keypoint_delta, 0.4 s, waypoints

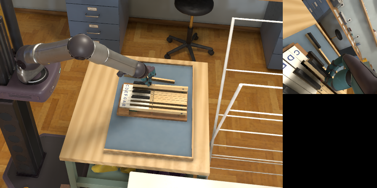R 64 1352 1394, 31 95 1, 9 -4 99, 5, tips 15 37 124, 23 57 126, 6 57 125, -10 42 56, -22 42 51. Base. Camera 1456, 1 72 70, 100 -2 0

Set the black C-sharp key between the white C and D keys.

R496512500506498507505498497t503525489i498488495m499489495r500500500l501499501
